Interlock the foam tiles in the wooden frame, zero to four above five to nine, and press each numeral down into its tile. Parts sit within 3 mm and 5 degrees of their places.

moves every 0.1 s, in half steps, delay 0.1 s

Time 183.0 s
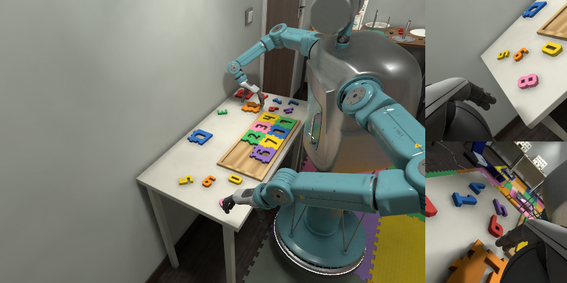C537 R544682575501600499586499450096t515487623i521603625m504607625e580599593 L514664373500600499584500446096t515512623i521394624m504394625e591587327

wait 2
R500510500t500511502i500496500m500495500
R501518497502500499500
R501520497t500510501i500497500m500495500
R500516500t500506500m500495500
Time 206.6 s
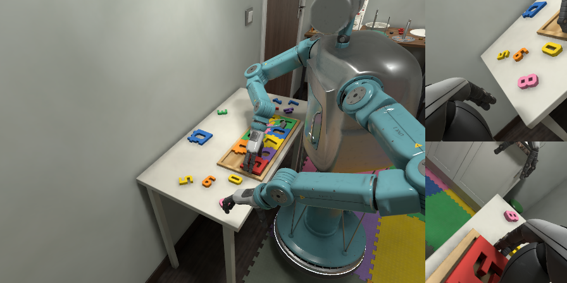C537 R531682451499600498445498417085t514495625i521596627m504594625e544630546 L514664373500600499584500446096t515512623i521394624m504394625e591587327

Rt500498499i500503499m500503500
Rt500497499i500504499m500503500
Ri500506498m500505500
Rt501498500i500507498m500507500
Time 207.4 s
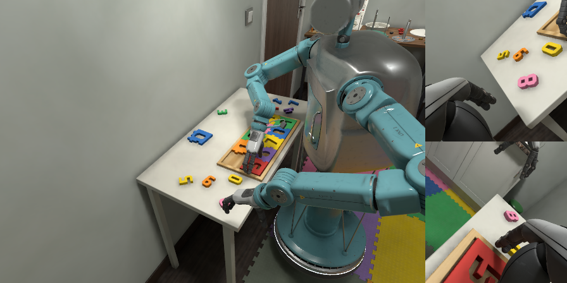C537 R531682451499600498445498417096t515490624i521602625m504603625e544630546 L514664373500600499584500446096t515512623i521394624m504394625e591587327

R497498495
R492496488
R490496485
R490498485
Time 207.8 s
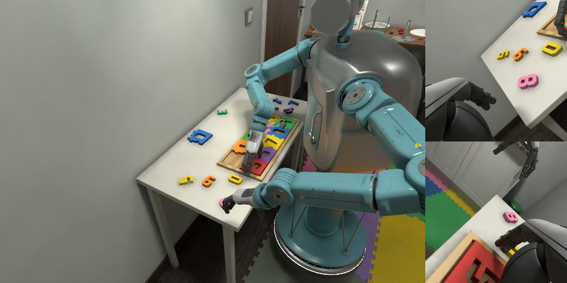C537 R530681449500600498445498417096t515491624i521603625m504603625e544630545 L514664373500600499584500446096t515512623i521394624m504394625e591587327

R494504492
R498508497
R500508500
R500502500
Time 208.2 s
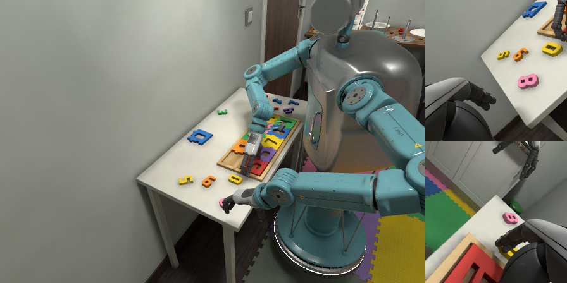C537 R529682448499600498445498417096t515490624i521603625m504603625e543630543 L514664373500600499584500446096t515512623i521394624m504394625e591587327

R500492500
R500480500
R501472502
R501472502
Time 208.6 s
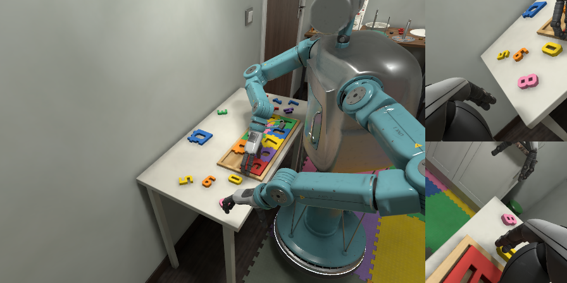C537 R529679448499600497445498417096t515490624i521603625m504603625e542629543 L514664373500600499584500446096t515512623i521394624m504394625e591587327

R498484501
hold
R500500500
hold
R500498500t500498499i500502499m500502500
R494494506500504500500t500497499i500504499m500504500e498490504
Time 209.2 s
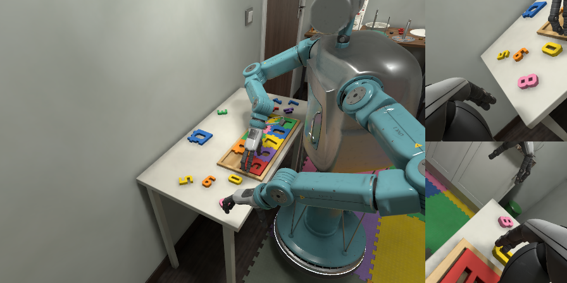C537 R529677448499600498445498417096t515490624i521603625m504603625e542628543 L514664373500600499584500446096t515512623i521394624m504394625e591587327

R486490515500510500500
R473488528500522500500
R460488541500532500500t500499500
R446492556500542500500
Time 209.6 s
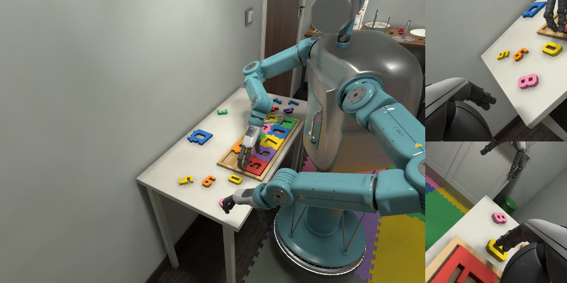C537 R526675451499600498438498422096t515488623i521604625m504607625e542626545 L514664373500600499584500446096t515512623i521394624m504394625e591587327

R437496564502550499500
R432498570502556499500
R429500574502558499500e507498522
R428500575500558500500e505496518
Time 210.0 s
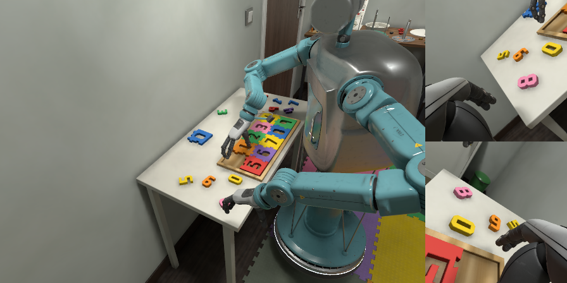C537 R513673464499600498414499448096t515487623i521605625m504607625e545627551 L514664373500600500584500446096t515512623i521394624m504394625e591587327

R427500574501558502500e503496512
R429500574503558501500
R429500574502558499500
R429500574500558500500
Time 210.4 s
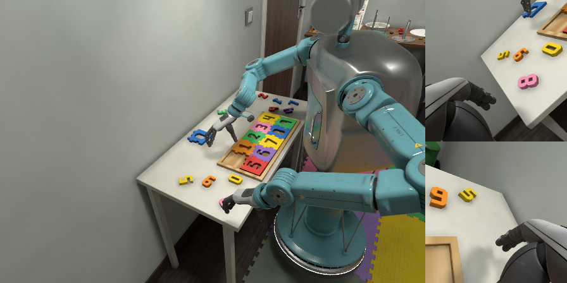C537 R495673483499600499400499495096t515487623i521605625m504607625e546626554 L514664373500600499584500446096t515512623i521394624m504394625e591587327

R429502574501558502500
R430508571503556501500
R435516568503554501500e487496477
R443526558501546502500
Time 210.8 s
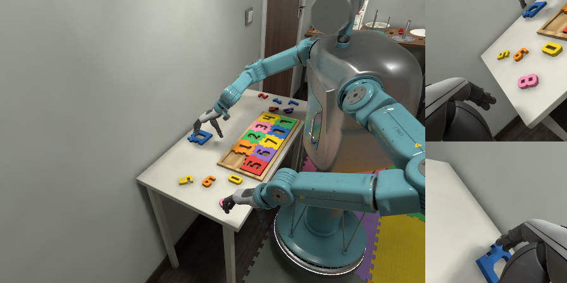C537 R482674497500600499405500532096t515487623i521605625m504607625e545626552 L514664373500600499584500446096t515512623i521394624m504394625e591587327

R454532546501536502500
R470530530501524502500
R482522517501514502500
R492512510501506502500
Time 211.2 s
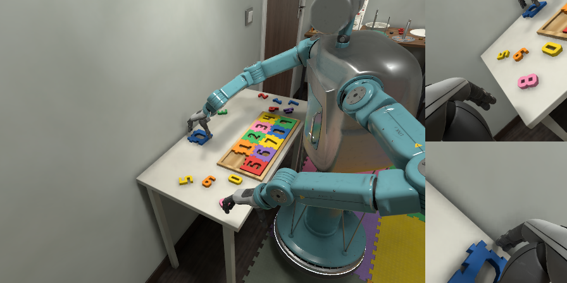C537 R472680507499600500418500557096t515487623i521605625m504607625e543627547 L514664373500600499584500446096t515512623i521394624m504394625e591587327

hold
hold
hold
hold
hold
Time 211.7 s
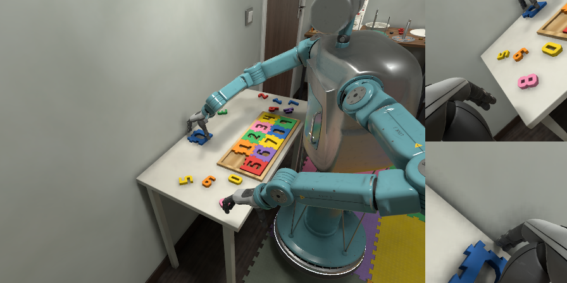C537 R471682508499600501420499559096t515487623i521605625m504607625e543627546 L514664373500600499584500446096t515512623i521394624m504394625e591587327

R499500498
hold
R499500498
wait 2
R498510501t500505502i500495501m500494500
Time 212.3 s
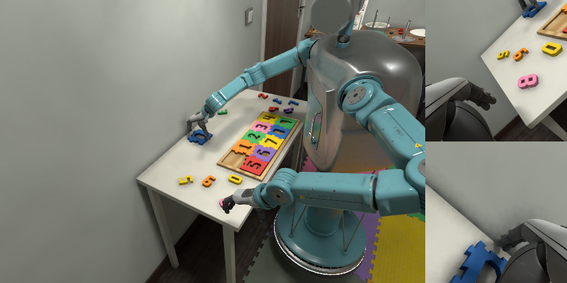C537 R471682508499600501420499559096t515487623i521605625m504607625e543627546 L514664373500600499584500446096t515512623i521394624m504394625e591587327

R497518502
R498520501i500496500
R498516501t500504501i500501499m500495500
Rt500506500m500495500
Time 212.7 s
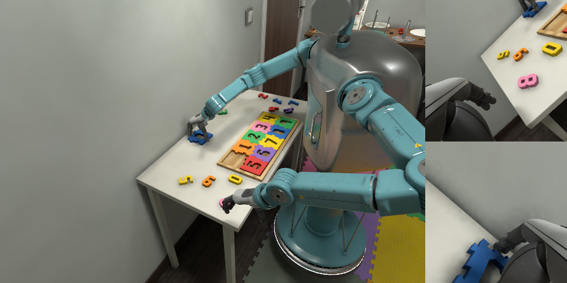C537 R470685508499600501420499559092t515492624i521596627m504601625e543628545 L514664373500600499584500446096t515512623i521394624m504394625e591587327

R500502500t500501500i500507498m500495500
Ri500508498m500495500
Rm500495500
Rm500495500
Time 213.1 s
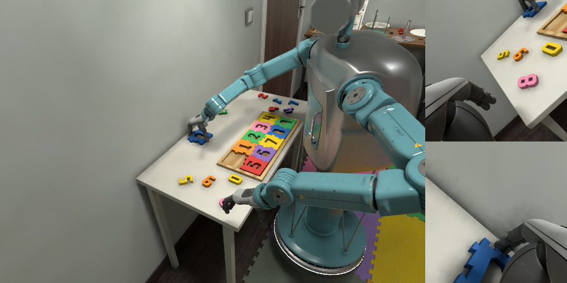C537 R470686508499600501420499559091t515492624i521601626m504595625e543629545 L514664373500600499584500446096t515512623i521394624m504394625e591587327

Rt500505501i501500500m500501500
Rt500506501i500499500
Rt500506501m500501500
Ri500499500m500498500
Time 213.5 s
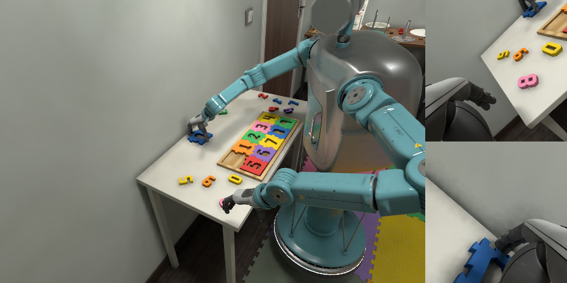C537 R470686508499600501420499559089t515495624i521602625m504596625e543629545 L514664373500600499584500446096t515512623i521394624m504394625e591587327

R500498500
R500480500m500497500
R500456500
R502448499500496500500m500497500
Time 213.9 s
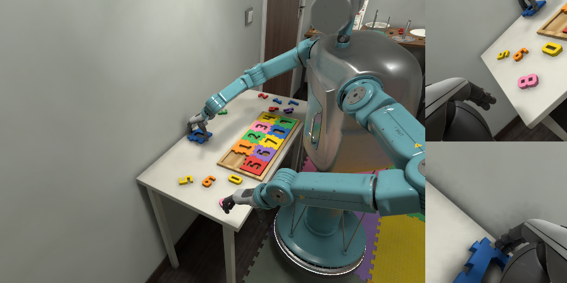C537 R470683508499600501420499559088t515496625i521601625m504596625e543628545 L514664373500600499584500446096t515512623i521394624m504394625e591587327

R506456494502488499500e495478518
R511470488502476499500e500482524
R518480483500464500500e507488532
R523490477499452498500
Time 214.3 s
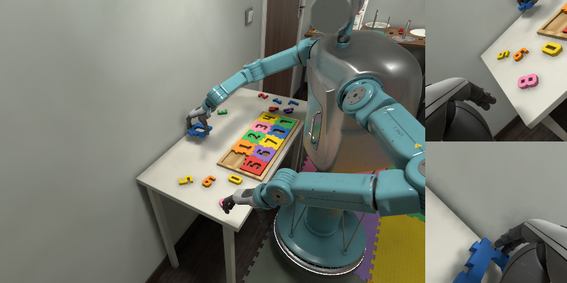C537 R472675507499600501413498549087t515496625i521601625m504596625e542624549 L514664373500600500584500446096t515512623i521394624m504394625e591587327

R527496472499440498500
R530500470501434497500
R532500469502432499500
R532500469499432498500e515484536
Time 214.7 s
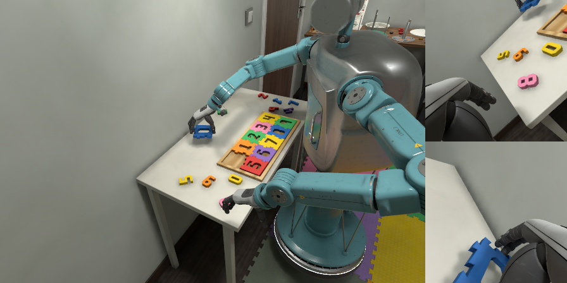C537 R478674501499600501400499506087t515496625i521601625m504595625e546623557 L514664373500600500584500446096t515512623i521394624m504394625e591587327

R532500469499432498500e511480531
R532500469499432498500e508482526
R532502469499432498500e505484518
R532500469499432498500e501482512
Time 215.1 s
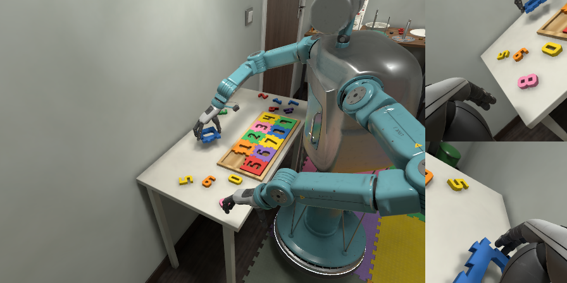C537 R485674494499600501410500456087t515496625i521601625m504595625e549620564 L514664373500600500584500446096t515512623i521394624m504394625e591587327

R530498470499432498500t499502500
R530500470499430498500m500498500
R531500467499430498500
R531500467499432498500i500499500m500497500
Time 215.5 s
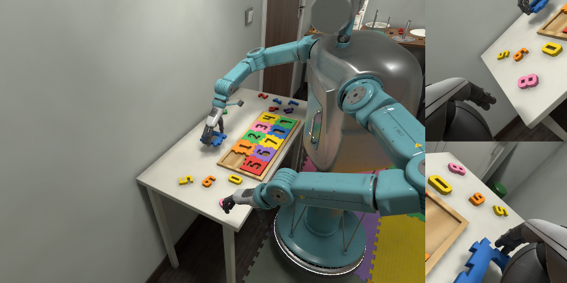C537 R492674487500600500443500418087t515496624i521601625m504595625e548616565 L514664373500600499584500446096t515512623i521394624m504394625e591587327

R532500469499432498500
R532500469499430498500
R532500469500430500500
R531500467500430500500
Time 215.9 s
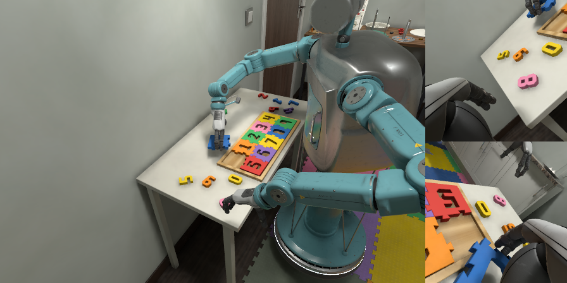C537 R499674480500600500491500400086t515496624i521600625m504594625e544617559 L514664373500600499584500446096t515512623i521394624m504394625e591587327

R532500469500432500500
R532500469500432500500
R532500469499432498500e475496437
R529502468499432498500e476494432
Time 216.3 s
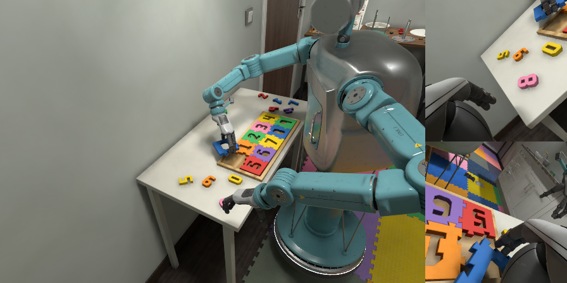C537 R506674473500600499541499409086t515496624i521600625m504594625e540618548 L514664373500600499584500446096t515512623i521394624m504394625e591587327

R529508471500434500500e480496431
R526514475500444500500
R521516478500456500500
R514514485500470500500
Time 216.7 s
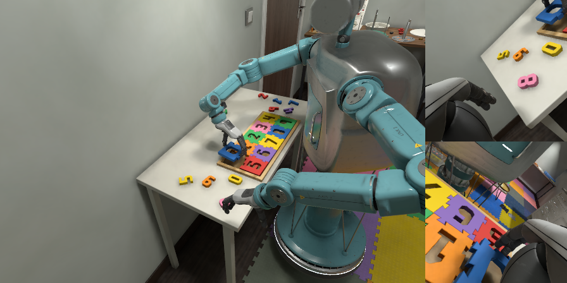C537 R512676467501600499577498436086t515496624i521600625m504594625e535618534 L514664373500600499584500446096t515512623i521394624m504394625e591587327

R509510492500480500500
R505506497
R502504499501498502500
hold
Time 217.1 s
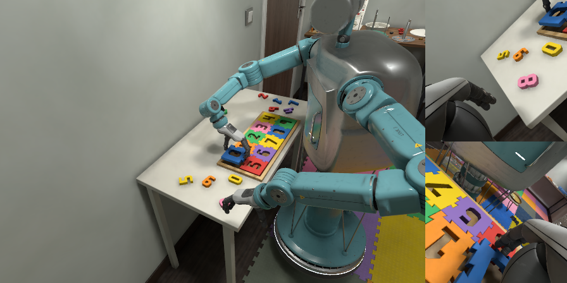C537 R513677466501600499584498446086t515496624i521600625m504594625e535619529 L514664373500600499584500446096t515512623i521394624m504394625e591587327

hold
R498506501498502501500
R499512503496504501500t500503500
R501516502
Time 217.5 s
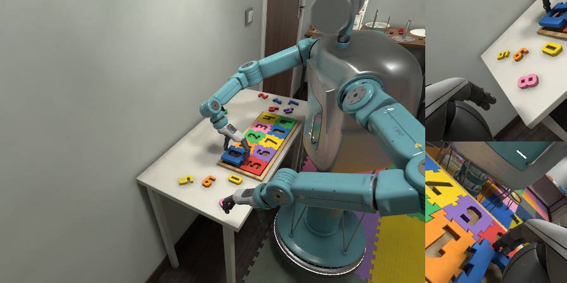C537 R513678466500600499584499445086t515497624i521600625m504594625e535619529 L514664373500600499584500446096t515512623i521394624m504394625e591587327

R501518502i500499500
R500514500m500497500
R500510500
hold
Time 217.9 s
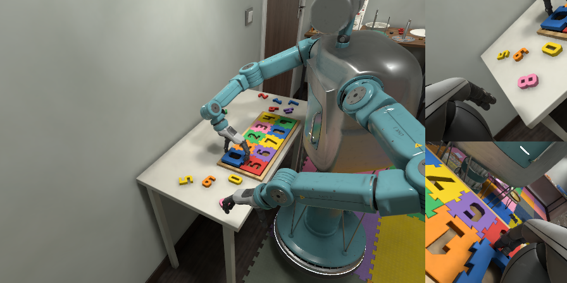C537 R513682466501600498583498445084t515497624i521599625m504594625e536621529 L514664373500600499584500446096t515512623i521394624m504394625e591587327

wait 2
Rt500501500m500499500
Rt500499500m500501500
Ri500501500
Rt500498500i500502500m500502500
Rt500498500i500503500m500503500
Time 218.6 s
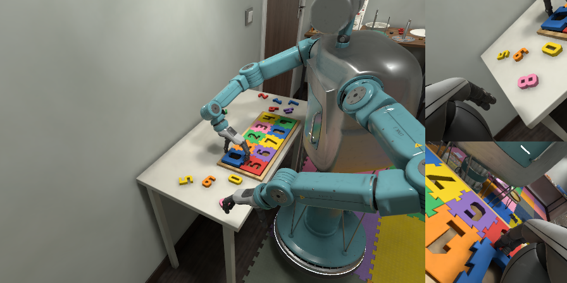C537 R513682466501600497583498445086t515496624i521600625m504595625e536621529 L514664373500600499584500446096t515512623i521394624m504394625e591587327

Rt500497500i500503500m500503500
Rt500495500i500504499m500507500
Ri500501500
Ri500499500
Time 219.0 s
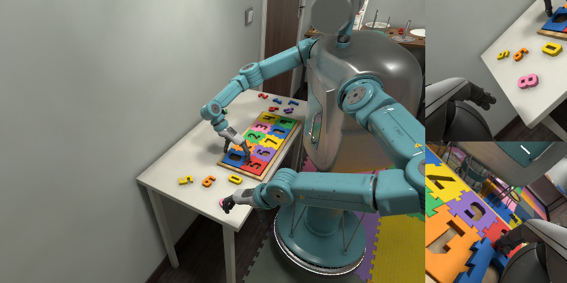C537 R513682466501600498583498444096t515491624i521604625m504600625e536621529 L514664373500600499584500446096t515512623i521394624m504394625e591587327

hold
Ri500499500
hold
hold
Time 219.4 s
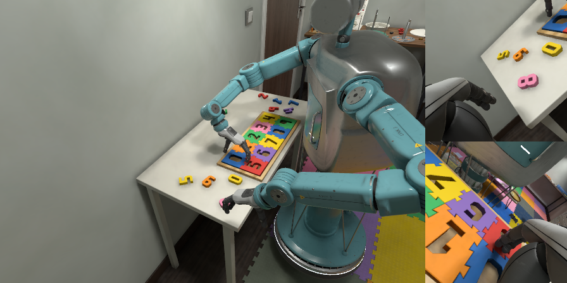C537 R513682466501600498583498444096t515490624i521602625m504603625e536621529 L514664373500600499584500446096t515512623i521394624m504394625e591587327

R494498502
R485494503
R482494505
R483500507
R488506503
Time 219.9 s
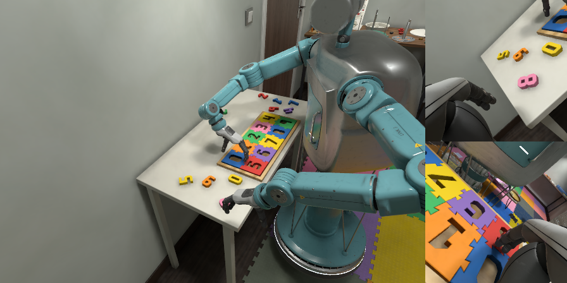C537 R511681467501600497583498445096t515490624i521602625m504603625e536620528 L514664373500600499584500446096t515512623i521394624m504394625e591587327

R496508501
R500506500
hold
R500492500
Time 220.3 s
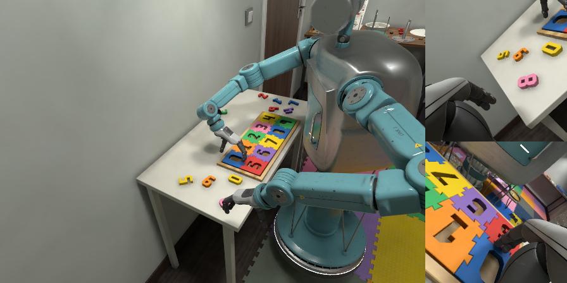C537 R510682467501600497583498445096t515490624i521602625m504603625e536621527 L514664373500600499584500446096t515512623i521394624m504394625e591587327

R500480500
R500472500
R500474500
R500484500
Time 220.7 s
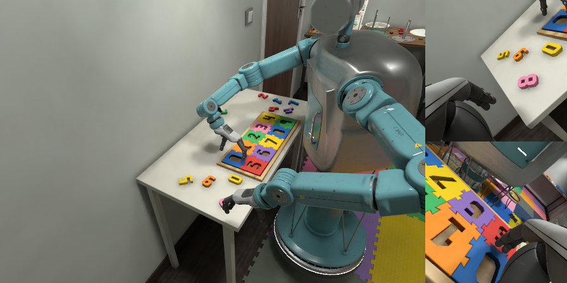C537 R510679467501600497583498444096t515490624i521603625m504603625e535619528 L514664373500600499584500446096t515512623i521394624m504394625e591587327

hold
hold
hold
Ri499501500m500499500
Ri498501500m500484499
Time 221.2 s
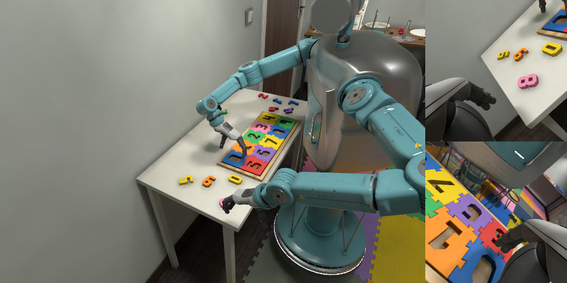C537 R510677467501600498583498444096t515490624i521603625m504603625e535618528 L514664373500600499584500446096t515512623i521394624m504394625e591587327

Rt500499500i496502500m501455484
Rt500498499i495502499m501448464
Rm502459453
Rm501482465
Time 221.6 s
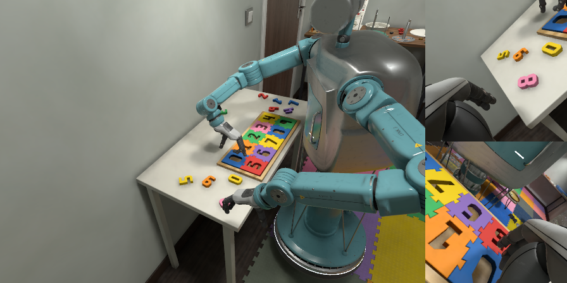C537 R510677467501600498583498444076t515488623i517604624m505554601e535619528 L514664373500600499584500446096t515512623i521394624m504394625e591587327

hold
Rm501499494
Rm500500498
Rm500500499
hold
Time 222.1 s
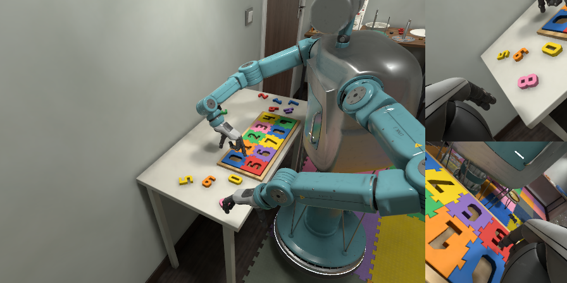C537 R510677467501600498583498445071t515488623i516606624m506544574e535619528 L514664373500600499584500446096t515512623i521394624m504394625e591587327

hold
R497494495500506500500t500511502i499495502
R492488491500514500500t500516502i499490502e497490507
R486486483500526500500t500509501i499489501e496490508
R479488476500540500500t500505500i500489500e498494508
